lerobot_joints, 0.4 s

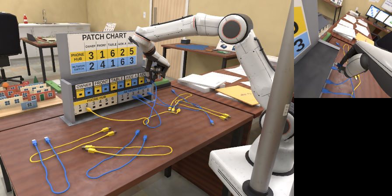R joints -39 28 76 -68 94 92, 663 292 156, 22 10 -97, 38 -93 -1, 2, tips 22 49 177, 23 79 178, 9 64 89, -15 62 79, -32 59 72. Torso joints 330. Base. Camera -505 655 508, 90 -26 -36, -27 -96 2
{"j1.pos": -38.7, "j2.pos": 28.0, "j3.pos": 75.6, "j4.pos": -67.8, "j5.pos": 93.7, "j6.pos": 92.1, "grip.pos": 1, "thumb_x.pos": 22.1, "thumb_y.pos": 48.8, "thumb_z.pos": 176.6, "index_x.pos": 22.8, "index_y.pos": 79.4, "index_z.pos": 178.1, "middle_x.pos": 9.4, "middle_y.pos": 64.1, "middle_z.pos": 88.5, "ring_x.pos": -14.8, "ring_y.pos": 61.6, "ring_z.pos": 78.9, "little_x.pos": -31.5, "little_y.pos": 59.4, "little_z.pos": 71.6, "t1.pos": 330.5, "forward.pos": 0.0, "left.pos": 0.0, "turn_left.pos": 0.0}

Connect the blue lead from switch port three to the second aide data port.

{"j1.pos": -38.5, "j2.pos": 29.0, "j3.pos": 74.2, "j4.pos": -67.9, "j5.pos": 93.9, "j6.pos": 91.6, "grip.pos": 0, "thumb_x.pos": 23.3, "thumb_y.pos": 59.7, "thumb_z.pos": 173.5, "index_x.pos": 23.9, "index_y.pos": 68.2, "index_z.pos": 174.2, "middle_x.pos": 9.3, "middle_y.pos": 64.8, "middle_z.pos": 88.2, "ring_x.pos": -14.4, "ring_y.pos": 61.9, "ring_z.pos": 78.3, "little_x.pos": -30.8, "little_y.pos": 59.3, "little_z.pos": 71.6, "t1.pos": 330.5, "forward.pos": 0.1, "left.pos": 0.0, "turn_left.pos": 0.0}
